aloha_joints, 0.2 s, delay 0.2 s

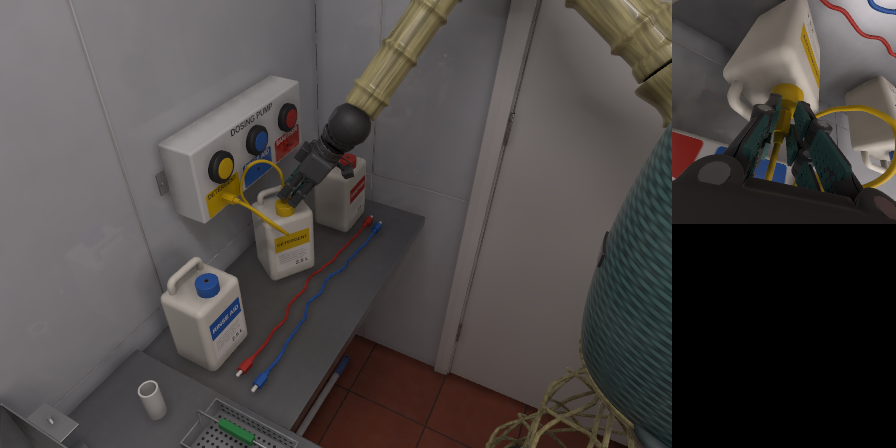R joints 126 20 29 110 -123 -25 95, 823 -93 246, 55 16 -82, -28 96 0, 18. Torso joints 716. Camera 292 674 898, 37 -69 -63, -88 -48 0
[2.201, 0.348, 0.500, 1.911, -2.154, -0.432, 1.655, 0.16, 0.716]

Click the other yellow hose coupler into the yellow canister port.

[2.192, 0.338, 0.494, 1.902, -2.136, -0.421, 1.646, 0.00, 0.716]
